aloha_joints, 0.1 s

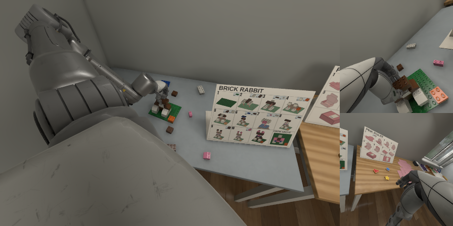R joints 23 47 -4 125 40 -100 34, 589 -381 355, 0 0 -100, 100 -2 0, 104, tips 9 -10 133, 25 112 135, 7 113 135, -11 113 131. L joints -11 89 -49 117 -7 -43 117, 380 542 100, 0 0 -100, -87 -49 0, 25, tips 15 -31 134, 25 -72 135, 8 -72 135, -11 -46 60. Torso joints 829. Base. Head 55 55. Camera 95 60 767, 33 47 -82, 82 -57 0
[-0.194, 1.553, -0.862, 2.044, -0.114, -0.751, 2.034, 0.24, 0.015, -0.031, 0.134, 0.025, -0.072, 0.135, 0.008, -0.072, 0.135, -0.011, -0.046, 0.060, 0.401, 0.812, -0.064, 2.188, 0.705, -1.741, 0.591, 1.00, 0.009, -0.010, 0.133, 0.025, 0.112, 0.135, 0.007, 0.113, 0.135, -0.011, 0.113, 0.131, 0.829, 0.000, 0.000, 0.000, 0.959, 0.961]

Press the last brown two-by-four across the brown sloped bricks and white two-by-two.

[-0.183, 1.548, -0.871, 2.039, -0.097, -0.750, 2.019, 0.10, 0.021, -0.073, 0.114, 0.023, -0.051, 0.127, 0.006, -0.050, 0.125, -0.011, -0.045, 0.061, 0.401, 0.812, -0.064, 2.190, 0.705, -1.742, 0.592, 1.00, 0.009, -0.010, 0.133, 0.025, 0.112, 0.135, 0.007, 0.113, 0.135, -0.011, 0.113, 0.131, 0.829, 0.000, 0.000, 0.000, 0.958, 0.961]
